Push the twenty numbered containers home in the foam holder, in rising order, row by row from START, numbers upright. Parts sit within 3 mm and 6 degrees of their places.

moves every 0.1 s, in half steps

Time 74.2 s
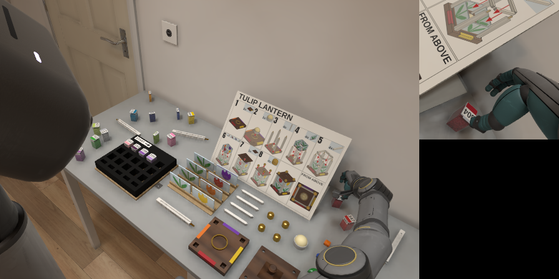C541 R620685409505597523524476594050t512508604i518570605m503570605e569631311

R500542497500500497500t500505500i500495500m500495500
R500556497t500505500i500495500
R498554499t500505500i500495500m500495500
R498540499t500504500i500495500m500495500
R500526500t500504500i500495500m500495500
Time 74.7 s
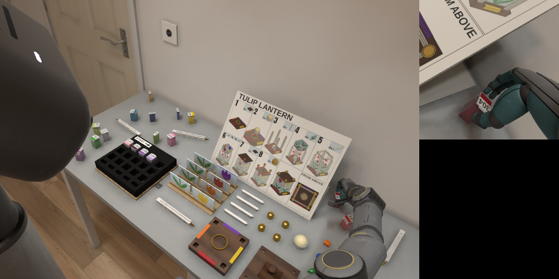C541 R620695409507597523524476594036t513515604i518563605m504563605e569636311

R500514500t500504500i500495500m500495500
Rt500504500i500495500m500495500
Rt500504500i500496500m500495500
Rt500504500i500495500m500495500
Rt500499500i500495500m500498500
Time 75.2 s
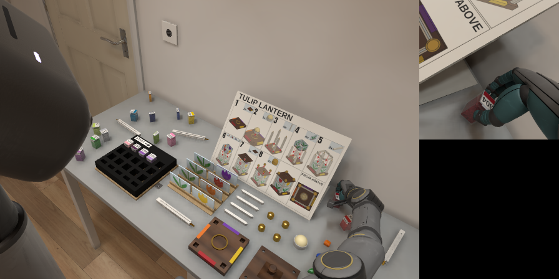C541 R620696409507597523524476594026t513518605i518557605m504557605e569637312

Rt501508498i500496499m500498499
R501490498t501517495i500492497m500496498
R501472498t502525492i500488495m500494497
R501434498502502501500t502522493
R500392500t502522494i499486496m500492498
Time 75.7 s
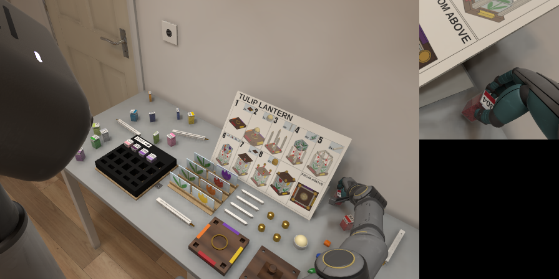C541 R620690409507597523524476594023t513521604i518555605m503556605e569634311

R500354500
R498328499t502522493
R488328483e487414472
R465348454
R439394419
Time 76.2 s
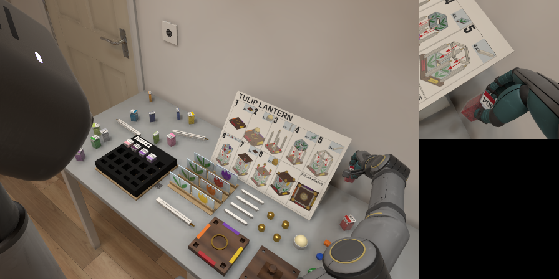C541 R618658405506597524525475594023t513521604i517556605m503556605e567617306

R415452388
R412522382
R424586399
R448612434
R472602465
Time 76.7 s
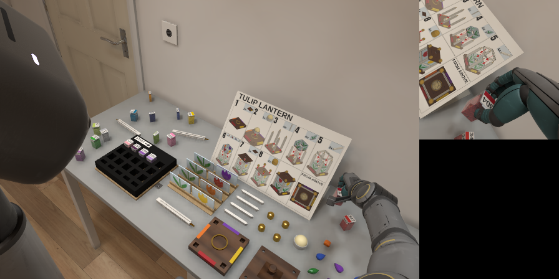C541 R603666386507597524525475594023t513521604i517556605m503556605e563600284

R487570484
hold
R498514499
hold
hold
hold
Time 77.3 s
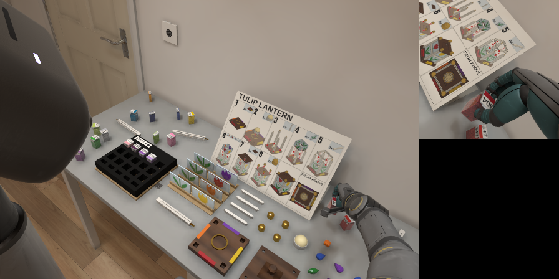C541 R602673385506597524524475594023t513521604i517556605m503556605e564603284

hold
hold
B500506500
B500517500
B500531499
B500542499
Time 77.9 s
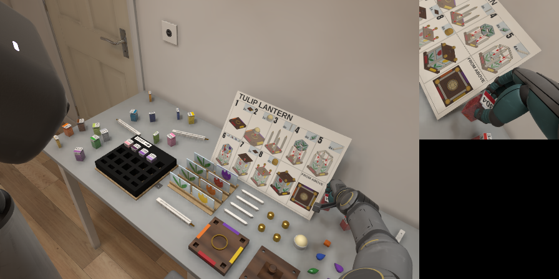C541 R596673389506597524525475594023t513521604i517556605m503556605e560603287

B500552499
B500560499
B500566498
B500569498
B499569498
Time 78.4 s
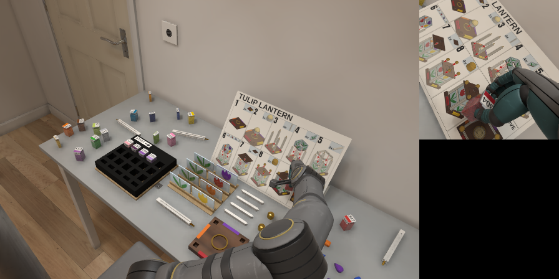C541 R571673408506597524525475594023t513521604i517556605m503556605e535603305

B499567499
B500562499
B500556499
B500547499
B500536499
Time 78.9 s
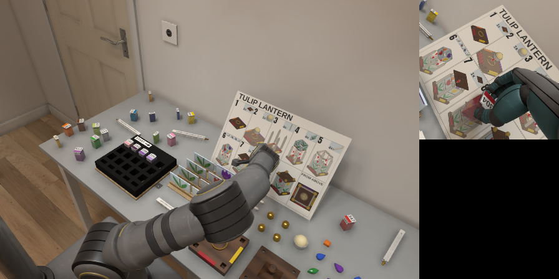C541 R548673426507597523525476594023t513521604i517556605m503556605e511603324

B500523499
B500511499
hold
hold
hold
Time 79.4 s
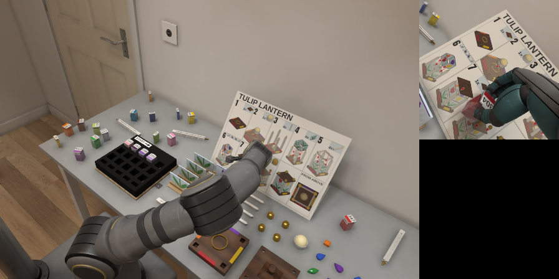C541 R545673428507597524526475593023t513521604i517556605m503556605e506603327

hold
R489490507500492500500
R472484516500482500500
R439482536500466500500
R407486554500454500500
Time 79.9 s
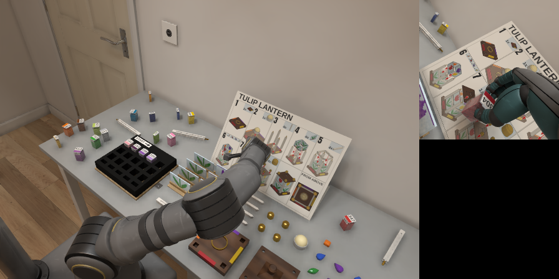C541 R539671431504597524515476596023t513521604i517556605m503556605e507604327

R377492571500444500500
R364496579500440500500
R358498584500438500500t501521493m501492496
R355502584500438500500
R355508584500438500500
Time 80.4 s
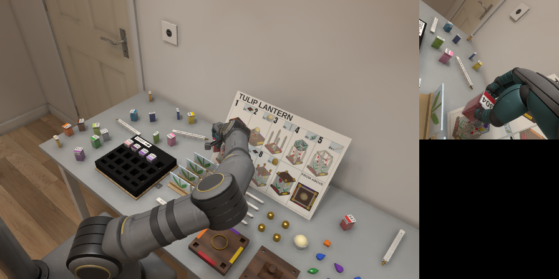C541 R511671448494597523474476593023t513520604i517555605m504556605e511612336

R356516583502440501500
R360534581500440503500
R368554577502440501500
R390582566500440500500
R415600550500442500500
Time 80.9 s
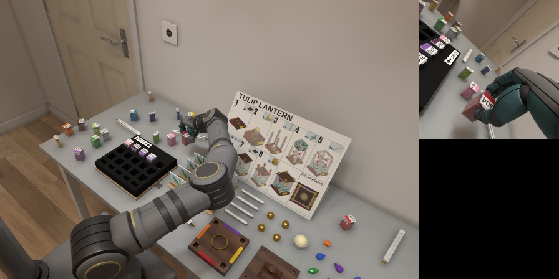C541 R484680463484597519437476574023t512520604i518555605m504556604e508626358

R448596530500452500500
R473576515500462500500
R491544505
R497520500
hold
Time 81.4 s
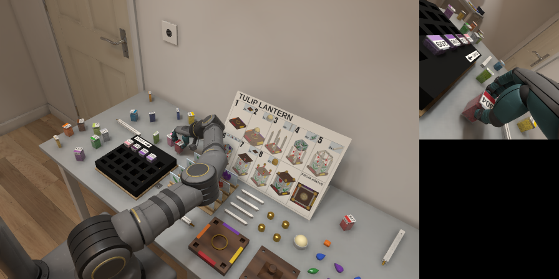C541 R479693466481597515423476559023t512520604i518555605m504556604e501640370

hold
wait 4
R504498498
hold
hold
hold
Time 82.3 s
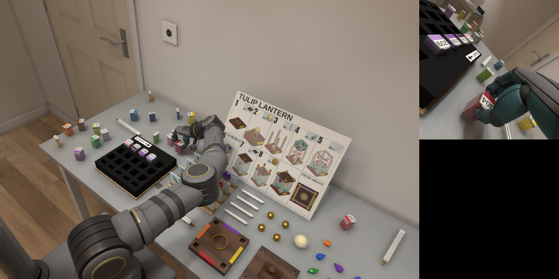C541 R479693466481597515423476559023t512520604i518555605m504556604e502640369

hold
R498504499495498496500
R497510500489498494500
R497516500488498493500
R497516500489500494500t503522493m500493498
R498514499
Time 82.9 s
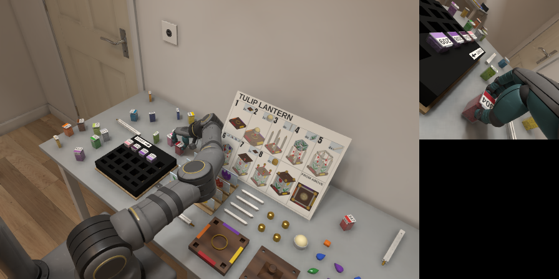C541 R479695466484598509422482560023t512520604i518555605m504556604e499639372

R500508500
R501506498
R501502498
hold
hold
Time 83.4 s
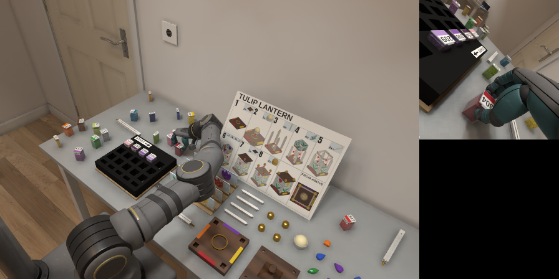C541 R479696466485598508422483560023t513520604i518555605m504556605e499640373

Rt501517495i500489496m500494498
Rt500506499i500496499m500498499
R500502500t500499500i500501500m500501500
Rt500499500i500501500m500501500
R500498500t500498500i500502500m500502500
R501492498t500498500i500502500m500502500
R501482498t500495500i500506500m500506500
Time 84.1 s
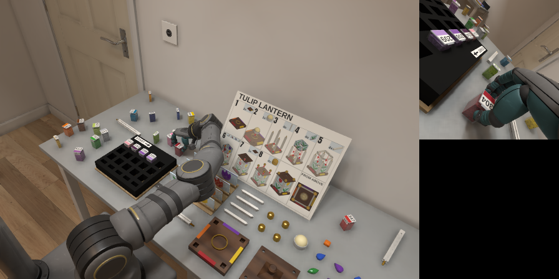C541 R479696466485599508422483560029t513517604i518559605m504559605e499640373

R501474498t500491500i500511500m500511500
R500462500t500491500i500511500m500511500
R500454500501502498500t500494500
R500460500498512496500e511474486
R500472500495528493500
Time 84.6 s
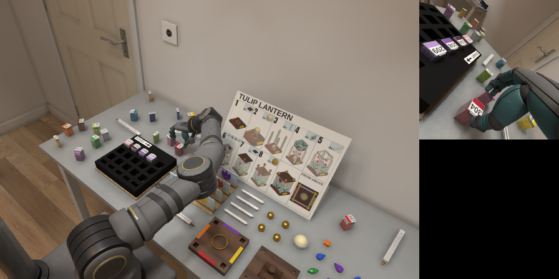C541 R479689466486599508424484563050t513508604i518570605m504570605e500635371

R500480500489552489500
R497480500486572486500
R498478499481586485500
R498476499481592488500
R500474500483594492500
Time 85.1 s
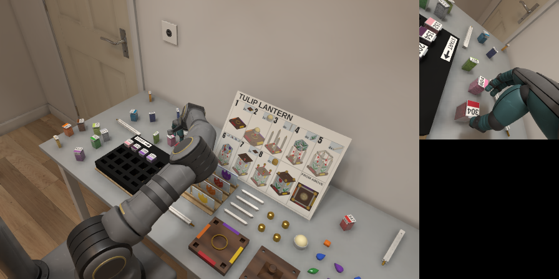C541 R479685466498600500465499594050t513508604i518570605m504571605e497617368

R502474501488596496500
R502478501494596498500
R503486502498596499500
R504496501501596498500
R504506501504592498500
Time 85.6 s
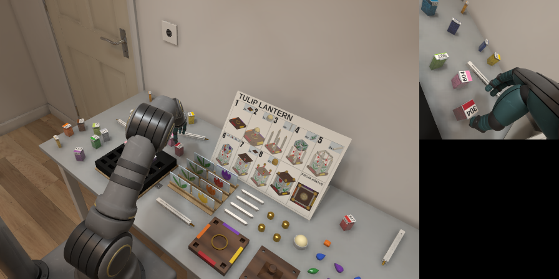C541 R479683466498600497531504595050t513508604i518570605m504571605e474598372

R503508500505578497500
R502508501507560495500
R501506498504536495500
hold
R501502498
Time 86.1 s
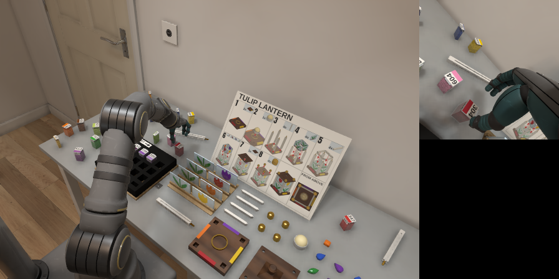C541 R479684466500600500560500580050t513508604i518570605m504571605e460598376

hold
hold
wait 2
R501520498t500506500i500495500m500495500
R500540497499500502500
R500554497i500495500
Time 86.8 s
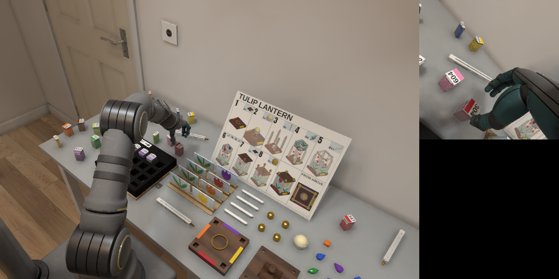C541 R479687466500600500560500580043t513512604i518567605m504567605e459599377

R501552498t500504500i500495500m500495500e502524517
R501540498t500504500i500495500
R501526498t500504500i500495500m500496500
R501512498t500504500i500495500m500496500
Rt500504500i500495500m500496500
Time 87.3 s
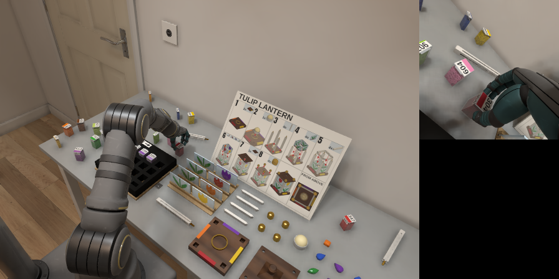C541 R479695466500600499561501580031t513517605i518560605m504561605e459603380

Rt500504500i500495500m500496500
Rt500504500i500495500m500496500
Rt500499500i499500500m500496500
Rt500499500m500496501
R503494500t500507499i500495499m499500500
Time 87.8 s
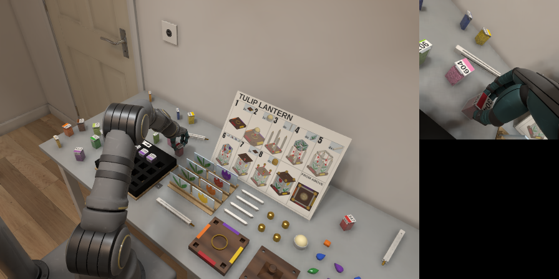C541 R479695466500600499561501580026t513518605i517557606m504556605e459603380

R503486500t501517496i500489497m500498498
R503468500501494498500t502524492i500485495m500495497
R501446498501486498500t502524492i499484495m500493497
R500428497500468500500
R498418493499446502500
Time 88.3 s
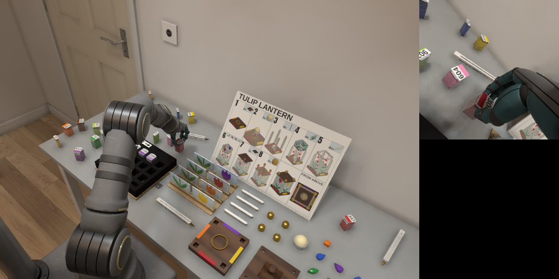C541 R479688466500600500555500584022t513522604i517556606m503557605e461599376

R490420480499424502500i500483494
R478432460502410501500
R466450440502404501500
R457468428502402501500
R454482423502400501500
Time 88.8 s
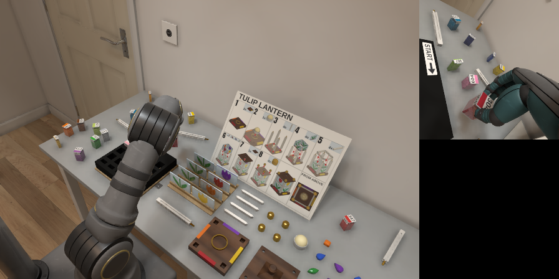C541 R474676458500600499499501600022t512521604i518555605m503557605e480593362

R452490422502400501500
R454498423500400503500e615568448
R457506428500400503500e601582465
R466516440500410503500e580586482
R477522459500428503500e554576499
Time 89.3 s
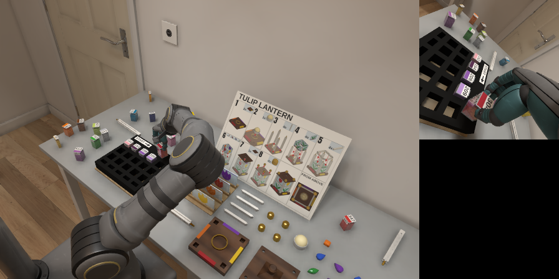C541 R465676443501600500435501576022t512521604i518555605m503557605e501604353

R487520477500452503500
R495514491499474502500
hold
hold
hold
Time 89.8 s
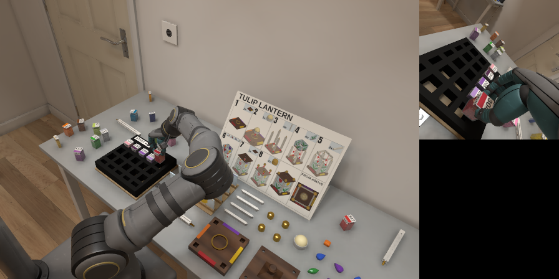C541 R463679440500600500421500561022t512521604i518555605m503557605e505612354

Rt504522492m501492497
R500500500
R500510500499504502500
R498522499496508505500
R500526497496508505500
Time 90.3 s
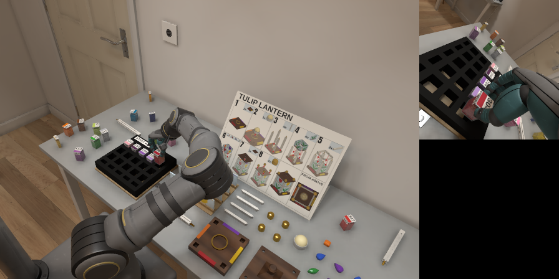C541 R463681440499600498422500563022t514521604i518555605m504556605e505612354

R501524498
R501520498
R501520498
R501528498
R500534500
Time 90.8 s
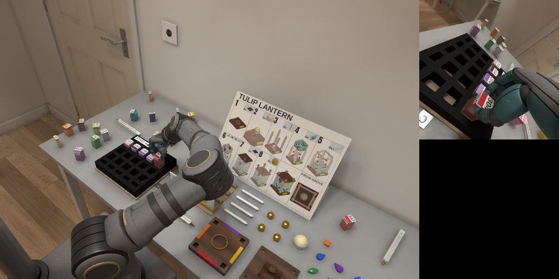C541 R463685440498600498423499564022t514521604i518555605m504556604e505614355

R501532498
hold
Rt503523493m500494498
hold
hold
R501512498
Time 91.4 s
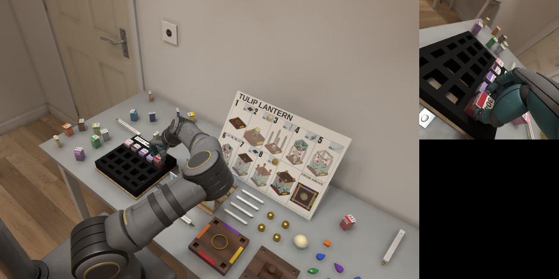C541 R463688440498600498423499564022t513521604i518555605m504556604e506615355

R501508498t501512497i499492497m500497499
R501502498t500501500i500500501m500499500
R500494500t500499500i500501500m500501500
R500488500500500500500t500499500i500501500m500502500
R504480498501500498500t500498500i500502500m500502500
R507468495t500498500i500503500m500503500
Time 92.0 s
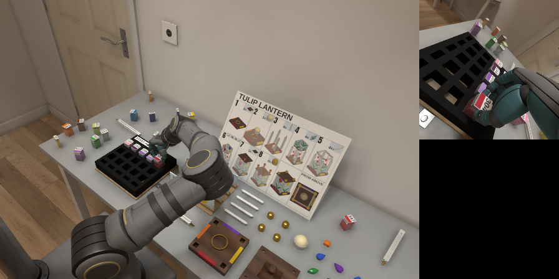C541 R463686440498600498423500564028t513518604i518558606m504559604e505614355

R516468487504500498500t500494500i500509500m500507501
R527476475504500498500m500507500
R531496474t500496500m499504500
R522514479501500498500m499502500
R510528490
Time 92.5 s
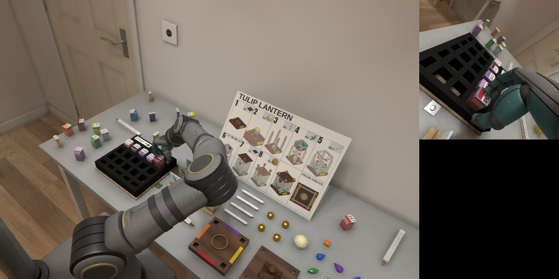C541 R467684436499600500423499564040t513513604i518566605m503565605e507612349

R502536497
R502542497i499500500
R504556498
R504556498
Rm501501502
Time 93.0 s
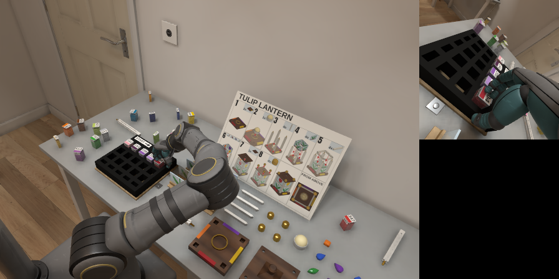C541 R467689436498600502423497564041t513512604i518566605m503565604e508615350

Ri500499501
hold
Rm501502502
hold
R501518498t500498501i500503501m501506502
R502500497t500496500i500506500m501509501
R501478498t500496500i500507500m501510501
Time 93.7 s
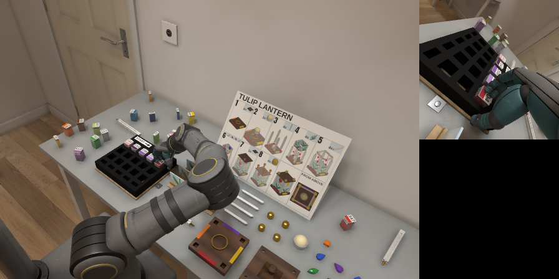C541 R467690436498600502423497564043t513511605i518567606m504566605e508615350

R498456499m501509501e493478492
R497440500i500502500m500504500
R501452498i500499500m499498500
R503472500m499496499
hold
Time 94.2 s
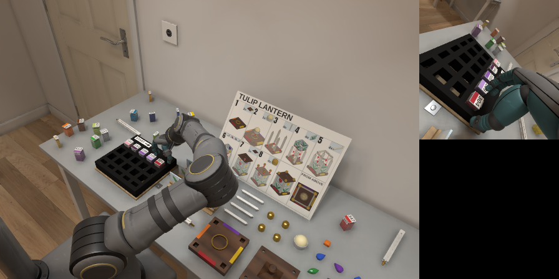C541 R467681436500600500423500564051t513508604i518571605m503572605e507611348

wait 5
R500502500
hold
hold
hold
B500499500
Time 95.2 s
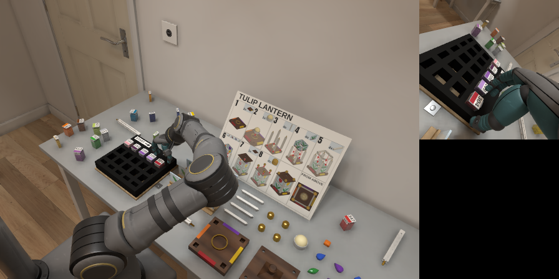C541 R467682436500600500423500564050t513508604i518571605m503571605e507611349

B500492500
B500480500
B500465500
B500452500
B500442501
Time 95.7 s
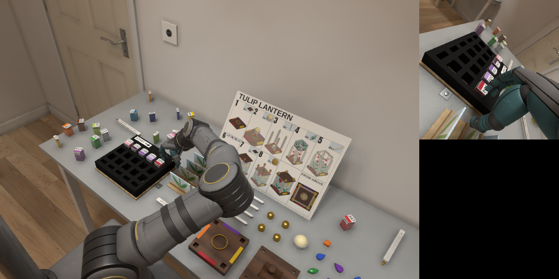C541 R477682428500600500423500564050t513508604i518571605m503571605e517611341

B500437501
B500437501
B500440500
B500447500
B500458500
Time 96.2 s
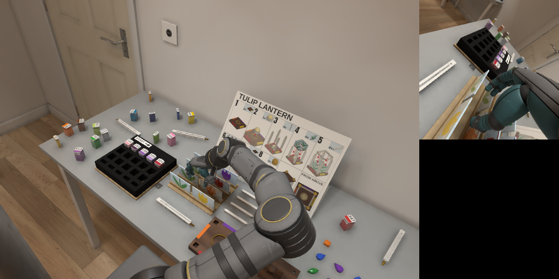C541 R501682409499600500423499564050t513508604i518571605m503571605e541611322

B500472501
B500487500
hold
hold
hold
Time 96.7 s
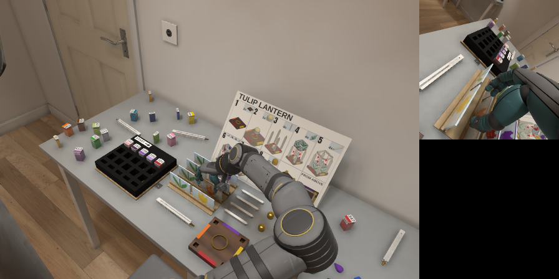C541 R507682405500600500423500564050t513508604i518571605m503571605e547611318

hold
R516496490498512499500
R535494482497526498500
R571494462495548496500
R603496444492566494500
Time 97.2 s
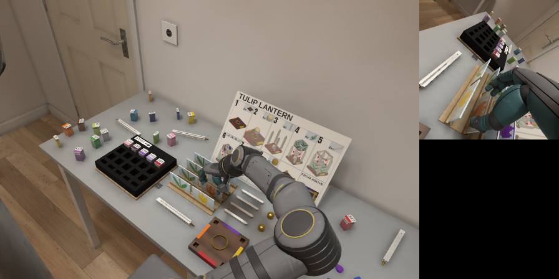C541 R511681403501600499431501572050t513508604i518571605m503571605e546607314

R633498429492580494500
R646498424489584494500
R657500427490586497500
R664500438491586498500
R669500450494588498500
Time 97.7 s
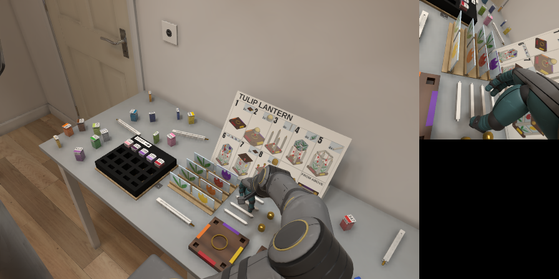C541 R541681388501600492482508598050t513508604i518571605m503571605e539593299

R674498464496588499500
R677498476498588499500
R677498489501586498500
R676498499502586497500e504514557
R676498506504586495500e510526569
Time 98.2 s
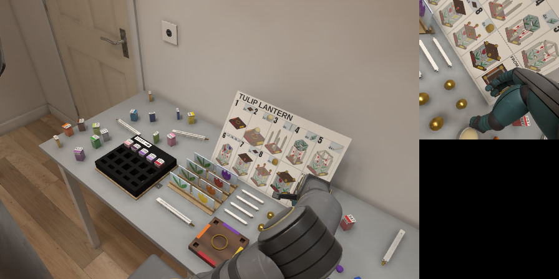C541 R576681383495600492543510590050t513508604i518571605m503571605e536591304

R677500512505588494500e514538580
R674500515505588491500e517552588
R667502517506586489500e518566593
R654506517504584488500e518582593
R620514516504570488500
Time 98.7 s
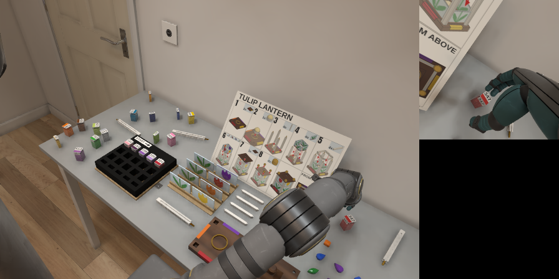C541 R611681385495600499587505548050t513508604i518571605m503571605e540603320

R580520512503552490500
R541518509501530493500
hold
hold
hold
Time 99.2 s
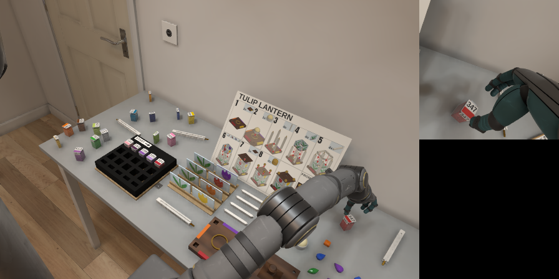C541 R622684387499600500596500526050t513508604i518571605m503571605e541612328

hold
R498524499t500503500i500497500m500497500
R498544496501502498500t500505500i500495500m500495500
R498558496t500505500i500495500
R500552497t500505500i500495500m500495500
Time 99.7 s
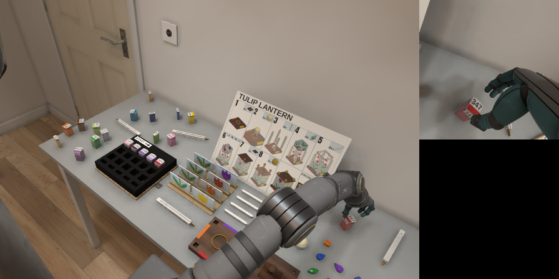C541 R622689386500600500597500526043t513512604i518567605m503567605e541613329

R500540500500500500500t500504500i500495500m500495500
R500526500t500504500i500495500m500495500
R500514500t500504500i500495500m500495500
R500506500t500504500i500495500m500495500
Rt500504500i500495500m500495500
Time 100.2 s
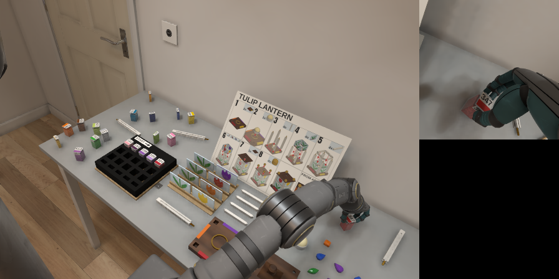C541 R622695386500600500597500526030t513517604i518559605m503559605e542616331

Rt500504500i500494500m500495500
Rt500504500i500494500m500495500
Ri500497499m500499499
R500490500t501513497i500493498m500498499
R500472500t502521494i499488496m500495498
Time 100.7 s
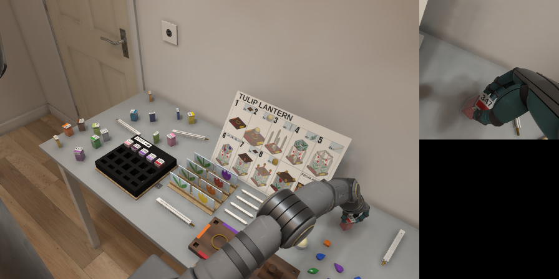C541 R622695386500600500597500526024t513519605i518555605m503556605e542616331

R494440501500498500500t502524492i499486495m500493497
R489400501500496500500t502524492i499484494m500491497
R457390507500492500500
R409404515500486500500
R362440523499482502500
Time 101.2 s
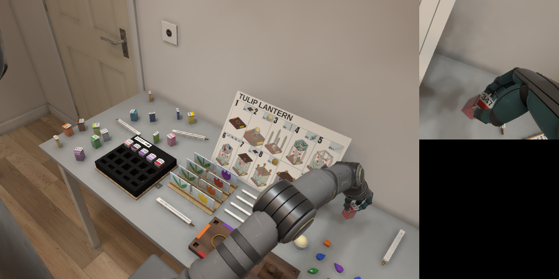C541 R616678388501600501596499529022t513521604i518555605m503555605e537604327

R334470527499478502500
R324488527499476502500
R321498527499476502500
R321500527499476502500e416444487
R320502528499476502500e421454484
